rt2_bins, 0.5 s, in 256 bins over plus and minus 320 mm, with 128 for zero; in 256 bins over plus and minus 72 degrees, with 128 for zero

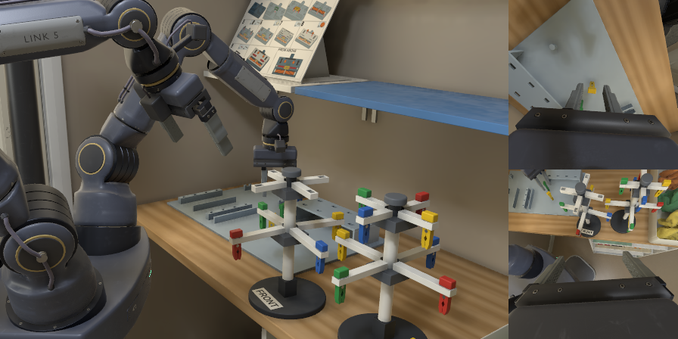R 308 -134 405, 38 41 -83, 73 -68 0, 110. L 445 379 150, -1 0 -100, -100 -2 1, 37. Base. Camera 405 -973 597, -1 96 -28, 100 1 2

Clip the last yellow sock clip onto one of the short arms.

0 128 128 128 128 128 128 0 127 143 117 128 128 128 169 128 128 128
